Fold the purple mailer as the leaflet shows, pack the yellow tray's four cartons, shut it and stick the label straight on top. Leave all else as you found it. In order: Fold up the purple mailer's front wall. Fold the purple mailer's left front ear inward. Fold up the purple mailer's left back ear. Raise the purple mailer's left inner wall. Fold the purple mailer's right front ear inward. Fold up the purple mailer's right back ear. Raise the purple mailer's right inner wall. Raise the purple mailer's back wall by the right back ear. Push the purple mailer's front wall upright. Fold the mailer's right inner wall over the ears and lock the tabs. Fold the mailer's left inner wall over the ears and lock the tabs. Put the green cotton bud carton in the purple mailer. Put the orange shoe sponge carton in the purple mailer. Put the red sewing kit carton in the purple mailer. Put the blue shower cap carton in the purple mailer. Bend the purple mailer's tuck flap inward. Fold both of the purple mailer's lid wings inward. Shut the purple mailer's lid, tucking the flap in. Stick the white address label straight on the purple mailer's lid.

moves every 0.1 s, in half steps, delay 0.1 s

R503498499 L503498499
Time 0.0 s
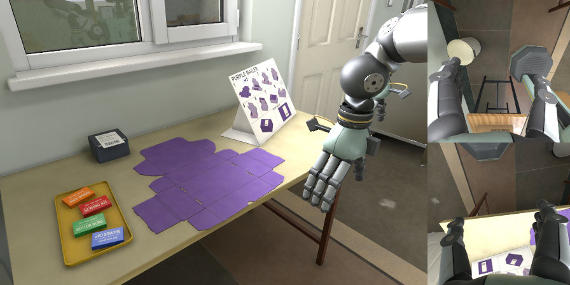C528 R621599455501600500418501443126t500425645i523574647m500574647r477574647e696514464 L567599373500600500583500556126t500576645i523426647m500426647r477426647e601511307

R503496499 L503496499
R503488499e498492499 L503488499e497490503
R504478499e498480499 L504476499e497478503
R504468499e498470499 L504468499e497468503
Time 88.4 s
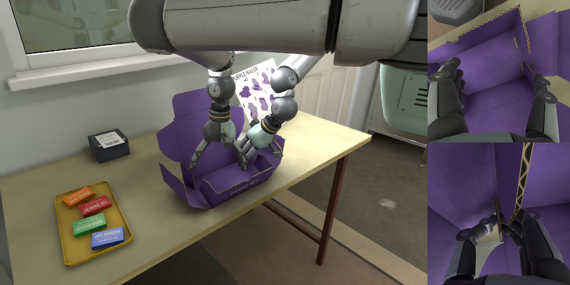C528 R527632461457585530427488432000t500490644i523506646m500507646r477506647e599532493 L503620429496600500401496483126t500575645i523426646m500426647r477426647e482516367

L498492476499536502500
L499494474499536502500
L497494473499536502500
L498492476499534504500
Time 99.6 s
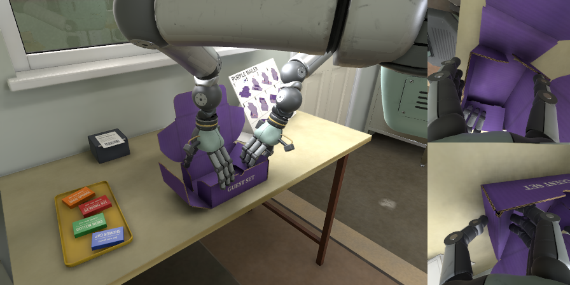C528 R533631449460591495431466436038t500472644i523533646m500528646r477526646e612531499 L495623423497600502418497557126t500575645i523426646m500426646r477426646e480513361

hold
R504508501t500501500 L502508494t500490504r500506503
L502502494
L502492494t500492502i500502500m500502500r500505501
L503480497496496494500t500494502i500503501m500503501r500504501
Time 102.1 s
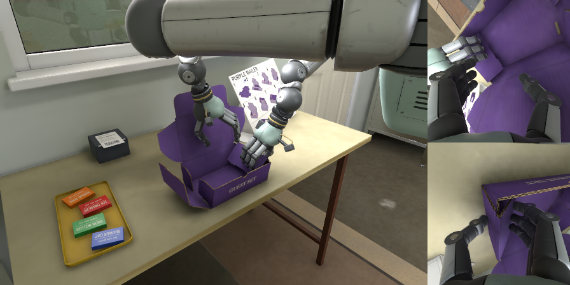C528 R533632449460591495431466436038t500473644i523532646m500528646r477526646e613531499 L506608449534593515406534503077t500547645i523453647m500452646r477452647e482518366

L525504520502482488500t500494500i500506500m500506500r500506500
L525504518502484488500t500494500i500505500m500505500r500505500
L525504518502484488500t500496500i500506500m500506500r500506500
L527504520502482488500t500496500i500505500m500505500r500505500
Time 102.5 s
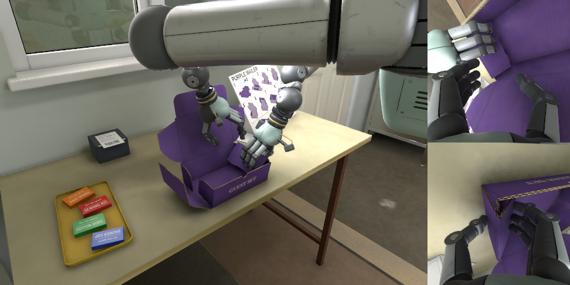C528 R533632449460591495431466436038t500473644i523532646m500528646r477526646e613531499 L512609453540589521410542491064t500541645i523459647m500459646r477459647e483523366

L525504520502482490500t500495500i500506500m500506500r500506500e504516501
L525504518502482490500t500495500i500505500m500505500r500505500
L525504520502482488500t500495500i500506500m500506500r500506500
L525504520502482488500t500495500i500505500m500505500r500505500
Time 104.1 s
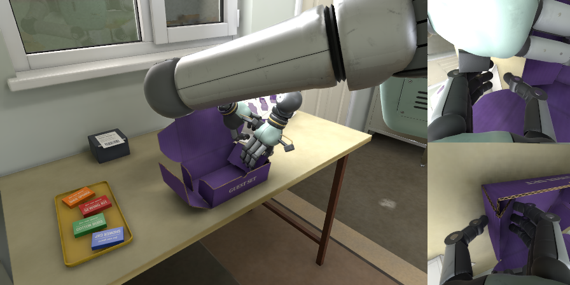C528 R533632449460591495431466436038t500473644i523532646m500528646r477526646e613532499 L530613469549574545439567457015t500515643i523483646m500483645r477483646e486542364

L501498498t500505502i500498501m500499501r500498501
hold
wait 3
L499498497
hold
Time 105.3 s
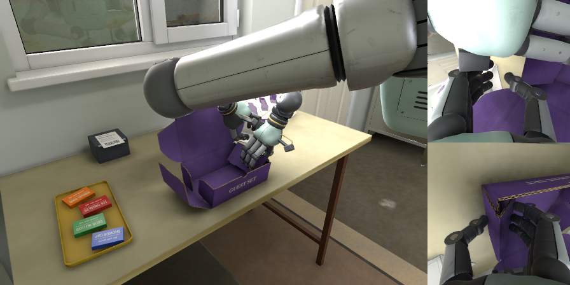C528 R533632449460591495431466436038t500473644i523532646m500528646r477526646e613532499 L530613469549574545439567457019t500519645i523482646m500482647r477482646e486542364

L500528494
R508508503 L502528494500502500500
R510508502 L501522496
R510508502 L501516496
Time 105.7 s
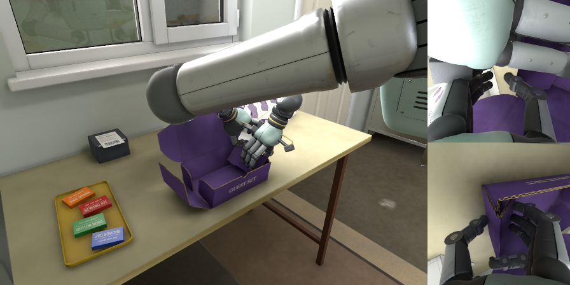C528 R533632449459591495431466436038t500473644i523532646m500528646r477526646e613532499 L530618469549574545439567458018t500517644i523482646m500482647r477482646e487544364

R510508502m500495499 L501514496t500505502
R512510502501500498500 L503514499t500508503
R512510502r500499500 Lt500510504
R512510502i500496500m500494499r500498500 Lt500512504
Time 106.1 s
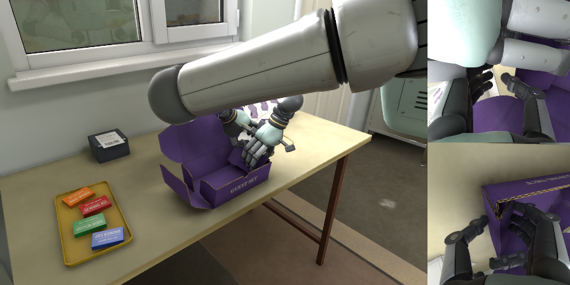C528 R534632449459591495431466436038t500473644i523532646m500528646r477526646e614532499 L530619469549574545438566458013t500513642i523482646m500482647r477482646e488545364

R512510502t500502500i500495500r500497500 Lt500513504
R512510502t500503500m500493500 Lt500514504
R512510502t500504499m500492499r500496499 L501512496t500516505
Rt500504499i500494499r500495499 Lt500517505
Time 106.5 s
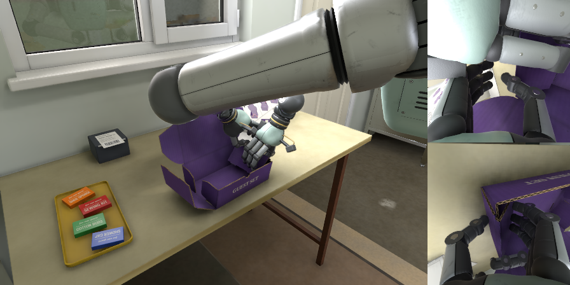C528 R534632449459591495431465436037t500473644i523531646m500528646r477526646e614532499 L530619469549575545438566458014t500513643i523482646m500482647r477482646e488545364

Rt500504499i500493499m500491498 Lt500518505
Rt500505499m500490498r500494499 Lt500518504
Rt500506498i500493499 Lt500519504
Rt500507498i500493499r500493498 Lt500519504
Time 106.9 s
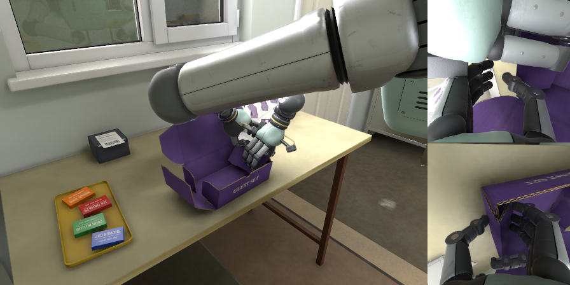C528 R534632449459591495431465436036t500474644i523531646m500528646r477526646e615532500 L530619469549574545438566458016t500516644i523482646m500482647r477482646e488545364

R510510502i500492499m500489498 Lt500519504
R510512502t500508498r500492498 Lt500520504
R510514502i500491499 Lt500520504
R510516502t500509498m500488498r500492498 Lt500521504
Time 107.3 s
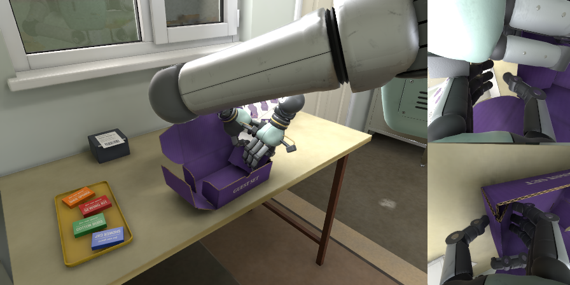C528 R534632449459591495431465436035t500475644i523530646m500528646r477526646e615532499 L530618469549574545438566458017t500517644i523482646m500482647r477482646e488545365

R510520502t500510497i500491498
R510522502i500490498m500487497r500491497
R510524502t500513495i500492499m500490498r500492498 Lt500521503
R510526502t500514495i500491499
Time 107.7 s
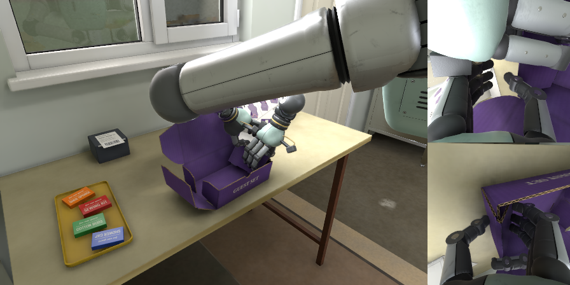C528 R535633449458591495431465436034t500476643i523530645m500528646r477526646e615532499 L531618469549574545438566458019t500519645i523482646m500482647r477482646e488544365

R510528502t500514495m500489498r500491498
R510530502
R510530502t500515495i500489499m500487498r500490498
hold
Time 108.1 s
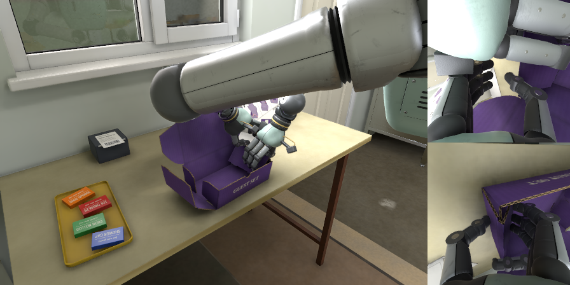C528 R535633450458590495432464436033t500478642i523531645m500529645r477527646e616533500 L531618469549574545438566458020t500520645i523482646m500482647r477482646e488544365

Rt500516495m500486498r500488498
Rt500516494i500488498
Rt500517493i500487498m500485497r500487497
R509530499
Rt500518493i500486498m500484497
hold
Rt500520492i500485498r500486497 L496520494
R509528499 L496514494
R509524499e487504495 L496504492t500520503m500499500r500499500
R509518499e487502495 L495488492
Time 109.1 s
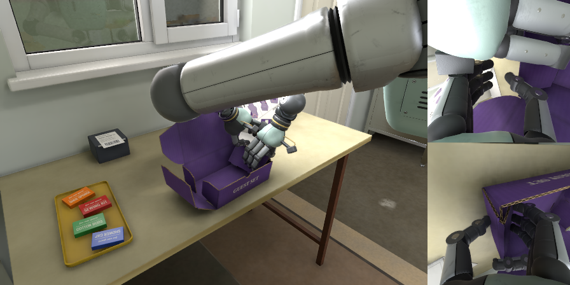C528 R535633450458590495432464436032t500478642i523531645m500529645r477527646e616533500 L531618469549575545438566458021t500521645i523482646m500482647r477482646e488544365

R509512499e491502497 L493474491500500500500t500518502i500498500m500498500r500498500
R509508499e492500497 L495464492499504502500t500516501i500496500m500497500r500497500
R509506499 L498460495501508504500t500510500m500497500r500497500
L501458498501514509500t500501499i500495500m500495500r500495500
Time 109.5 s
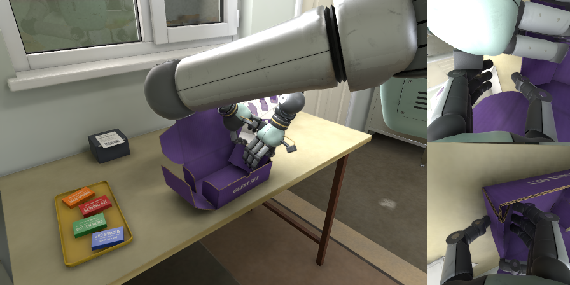C528 R535633450459591494432465436032t500478642i523531646m500528646r477526646e615532500 L530613468549575544437566459038t500536648i523481646m500480647r477480647e486542364

L501462496498518510500t500493498i500493500m500493500r500493500
L497472490498520510500t500491498
L489484483500520513500t500495498i500493500m500493500r500493500
L486492476500518513500
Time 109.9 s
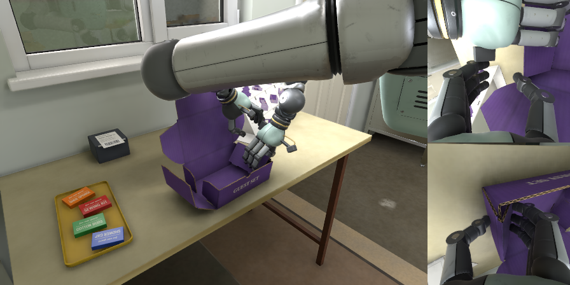C528 R535633450459591495431465436032t500478643i523530646m500528646r477526646e615532500 L529605467549578538428561467043t500535646i523474647m500474647r477474647e485534367

L483498470498518510500t500499499i500498500m500498500r500497500e494470504
L479500469498520510500t500503500i500496500m500496500r500496500e495472502
L479500471500520513500t500501500i500498500m500498500r500498500e496478499
R505506498 L481500470500518513500t500505500i500495500m500495500r500495500e496482501
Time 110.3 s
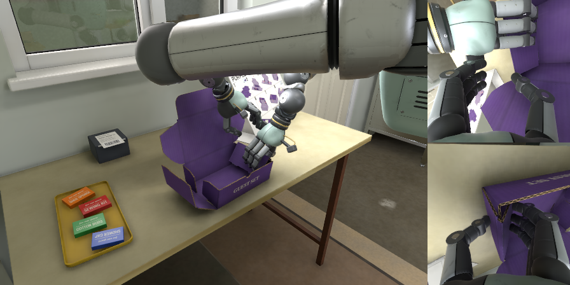C528 R535633450459591495431465436032t500478643i523530646m500528646r477526646e615532500 L526604462547583531419554478045t500533645i523469647m500470647r477469647e484528367

R503504497501498498500t500519492i500488497m500486497r500488497 L481500470498518510500t500501500i500499500m500499500r500499500e497480497
R500500494501496498500t500516494i500489498m500488498r500490498 L480500467498520510500t500505500i500496500m500496500r500496500
R497496490503494499500t500512496i500493499m500491499r500493499 L479498469500520513500t500502500i500499500m500498500r500499500
R495494490503494499500t500504499i500497500m500497500r500498500 L482500468498520512500t500505500i500495500m500495500r500495500
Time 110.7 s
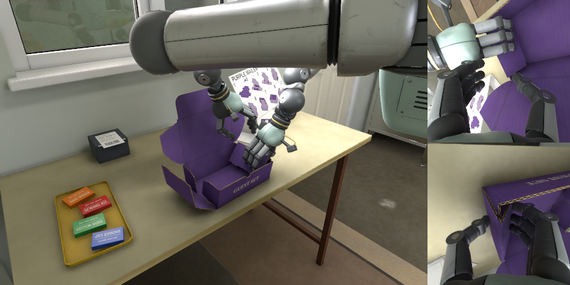C528 R535633450459591494432466435032t500477643i523530646m500527646r477525646e615532500 L521605455544587524412547490051t500535645i523466647m500466647r477466647e482523366

R497492490501494498500t500501500i500501500m500501500r500501500 L482500468498518510500t500501500i500498500m500499500r500499500
R498492493t500501500 L481500470500518511500t500504500i500495500m500496500r500496500
R498494495500496500500t500501499i500501500m500501500r500501500 L481500470500518513500t500502500i500499500m500499500r500499500
Rt500500499m500501500r500501500 L482500468498520512500t500505500i500496500m500495500r500495500
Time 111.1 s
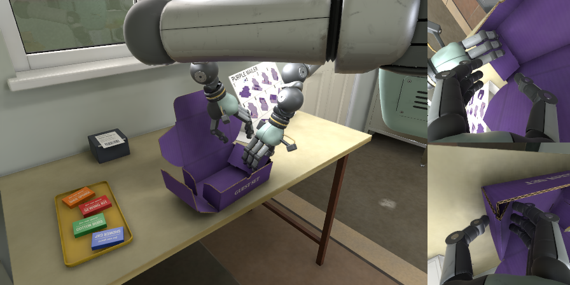C528 R534631448460592493434466433037t500474644i523532646m500529646r477527646e613531499 L517605449539590518408539503058t500538645i523463647m500463647r477463647e481519364

Rt500499499i500502500m500502500r500503500 L484500469498520510500t500502500i500499500m500499500r500499500
Rm500502499 L481500470500518511500t500504500i500496500m500496500r500496500
Rt500500499m500502499 L481502470500518513500t500502500i500498500m500499500r500499500
L481504472498518512500t500505500i500495500m500495500r500495500
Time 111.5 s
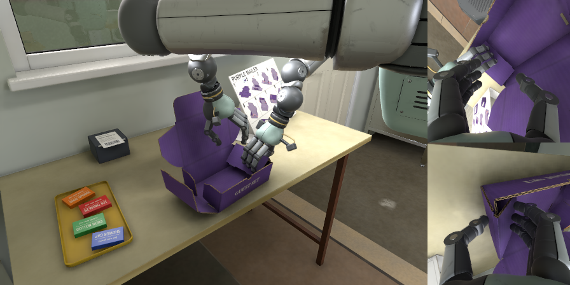C528 R534631448460591493435466432041t500473643i523535646m500531646r477529646e613531499 L512605442533594512406531517064t500542645i523460647m500460647r477460647e480516363

Ri500500499 L481508472498520512500t500501500i500499500m500499500r500498500
Ri500499499m500499500 L483512470498520510500t500504500i500496500m500496500r500496500
Rm500498500 L482510472500518511500t500502500i500499500m500498500r500499500
L482510472500518513500t500505500i500495500m500495500r500495500
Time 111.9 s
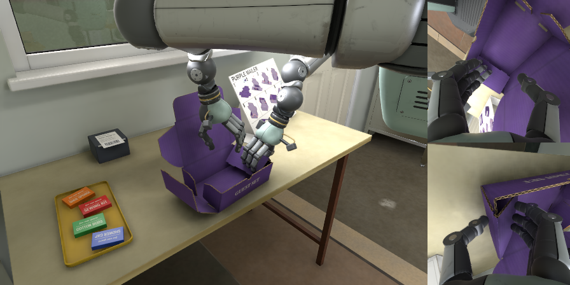C528 R534631448460591492435466432042t500473643i523536646m500533646r477530646e613531499 L508607436526596506408523530070t500544645i523457647m500457647r477457647e480513361

Rt500501500i500498500 L482512472500520513500t500502500i500499500m500499500r500499500
L482512472498520510500t500504500i500496500m500496500r500496500e498486499
L482512472498518510500t500502500i500499500m500499500r500499500
Rm500498500 L482512472500518513500t500505500i500495500m500495500r500495500
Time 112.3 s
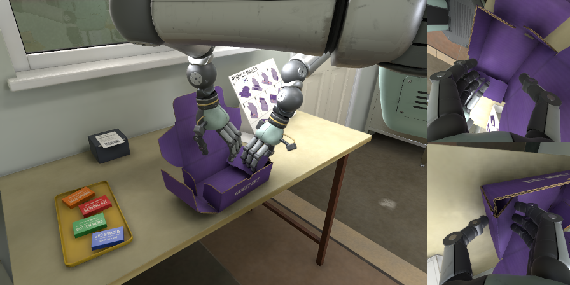C528 R534631448460591493435466432041t500473643i523535646m500532646r477530646e613531499 L504610430518598503411515544076t500548645i523454647m500454647r477454647e479511360

Ri500498500 L481514470500518513500t500501500i500499500m500499500r500499500
L483512470500518511500t500504500i500496500m500496500r500496500
Ri500497500 L483510470498520510500t500501500i500499500m500499500r500499500
Rt500502500 L482510472498520512500t500505500i500496500m500496500r500496500
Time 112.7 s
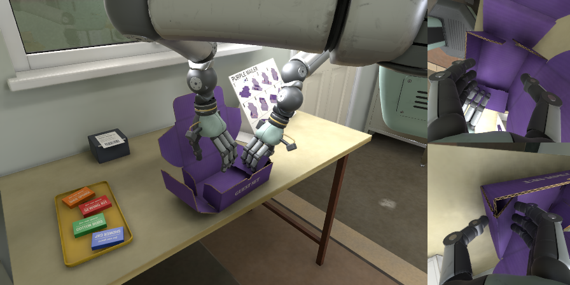C528 R534631448460591493435466432041t500473643i523535646m500531646r477530646e613531499 L500613424510600501417508555082t500551645i523451647m500451647r477451647e478510358

Ri500497501m500498501 L484510475500518511500t500507500i500493500m500493500r500493500
L488508481499512508500t500510500i500490500m500490500r500490500
Rm500497500 L492506486500508506500t500511500i500489500m500489500r500489500
L496502492t500512500i500489500m500489500r500489500
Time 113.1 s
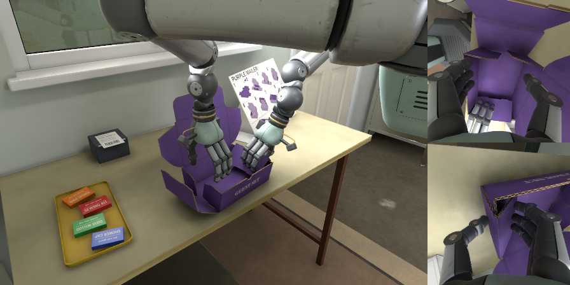C528 R534631448460591493435466432040t500473643i523534647m500531646r477530646e613531499 L496615418502600499425502566095t500557645i523444647m500444647r477444647e478509356

Lt500511500i500489500m500489500r500489500
Lt500512500i500489500m500491500r500489500
Lt500508500m500493500
Ri500498499
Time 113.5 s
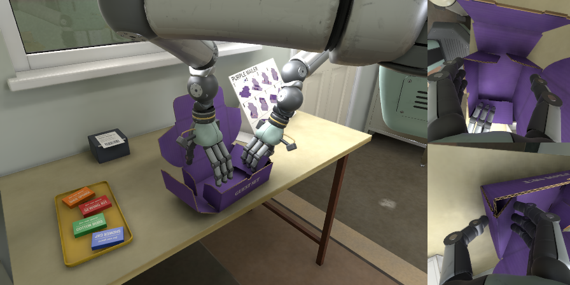C528 R534631448460591492435466432039t500473643i523534647m500530646r477530646e613531499 L495616418501600499426501567123t500571645i523429647m500430647r477429647e478509355

Lt500502500
L504502495
L503508491498500499500
Rm500499499 L503516486499498497500
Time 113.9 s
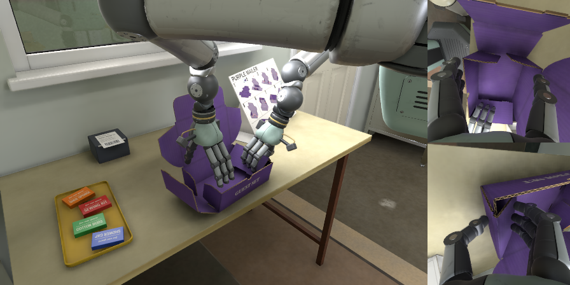C528 R534631448460591493435466432039t500473643i523534646m500530646r477530646e613531499 L495616417501600499426501567126t500576645i523426647m500426647r477426647e478509355

L504522482498496495500
L506520483498496495500
L507514488498498495500
L508510490497498497500
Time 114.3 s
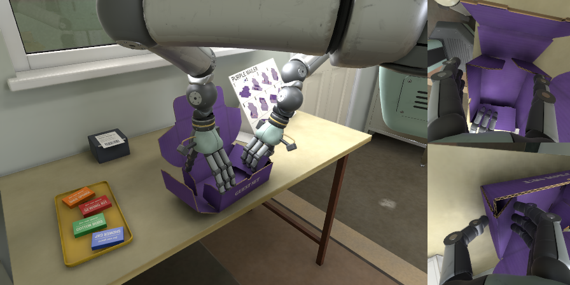C528 R534631448460591493435466432040t500473643i523534646m500531646r477530646e613531499 L496620414504600497424505565126t500576645i523426647m500426647r477426647e477512354

L510508491t500499500
L510510489499498497500t500497501
L510510489499498497500t500494502
L511510493500494500500t500492503
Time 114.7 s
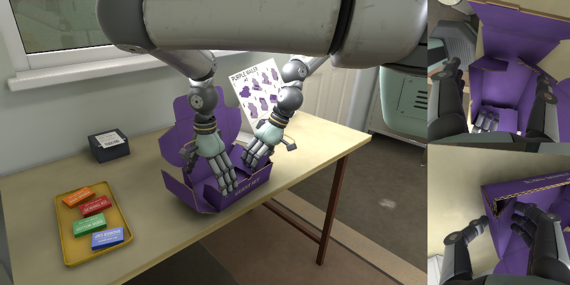C528 R534631448460591493435466432040t500473643i523534646m500531646r477530646e613531499 L497622413505600497423505564126t500582642i523426647m500426647r477426647e477513353

Rt500502499 L511510500499486502500t500490504
Ri500499499 L513510505498478499500t500489505
L514508509497472497500t500489505
L513508511497470497500t500488505
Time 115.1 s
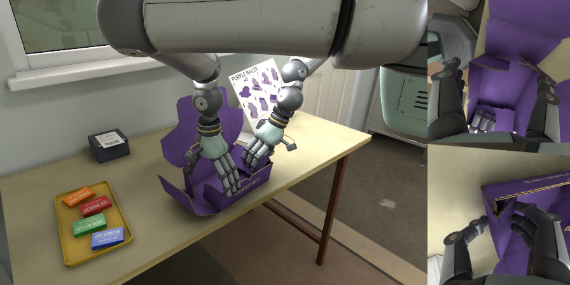C528 R534631448460591493435466432039t500474643i523534646m500531646r477530646e613531499 L499623414502600500417502556126t500581642i523426647m500426647r477426647e477514353

Ri500498500m500498500 L513508511497470497500t500487505
L510506508498474495500r500501500
L509506505498480495500t500487505
L506508502498488495500r500503501
